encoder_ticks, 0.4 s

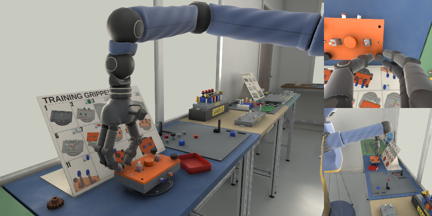R joints 104 -2 -101 99 -74 11 103, 622 251 83, 0 4 -100, 4 100 4, 25, tips 0 -24 177, 15 23 178, -15 23 178. Torso joints 663. Base. Camera 185 646 342, 59 -79 -19, -80 -60 -1
3231,2029,897,3171,1202,2178,3224,25,0,-24,177,15,23,178,-15,23,178,663,0,0,2048

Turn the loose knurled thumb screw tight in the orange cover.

3270,2017,850,3163,1253,2226,2728,25,0,-25,177,15,24,178,-15,23,178,664,0,0,2048
